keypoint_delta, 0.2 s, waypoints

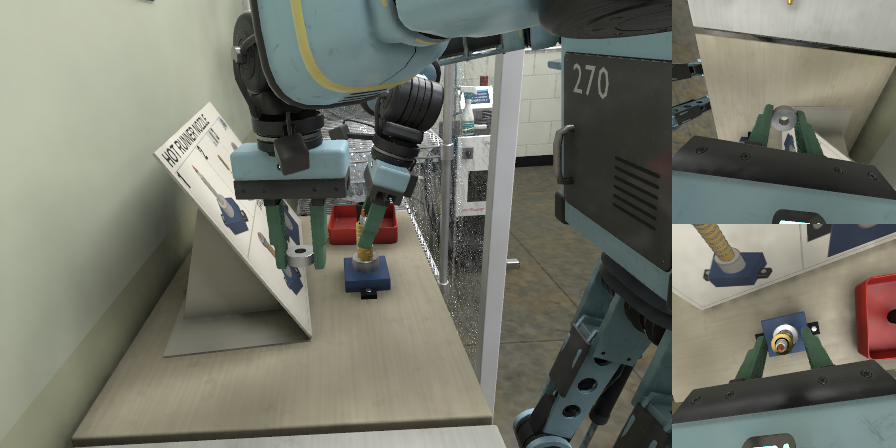R 27 293 671, -35 94 -1, -1 0 100, 48. L -52 223 458, 0 100 0, -99 0 11, 30. Base. Camera 375, -2 38 92, 100 6 0

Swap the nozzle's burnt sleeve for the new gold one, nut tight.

R511461507500500461499500541 L500500501531500497471500504
